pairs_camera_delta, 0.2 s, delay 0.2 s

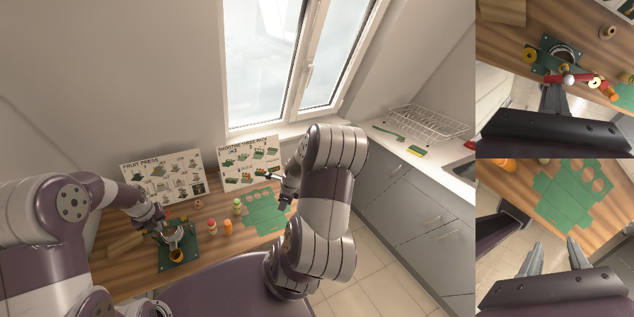R 198 196 701, 0 72 70, 38 -65 66, 46. L -312 269 626, 1 70 72, 85 -39 36, 0. Base. Camera 881, 0 -71 -71

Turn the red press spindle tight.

R: position x=-1 y=+0 z=+0 rotation rx=+0.0 ry=+0.1 rz=-0.1 | L: position x=-27 y=-32 z=+34 rotation rx=-0.3 ry=-0.2 rz=+0.1 | base forward=+0 left=+0 turn_left=+0.0
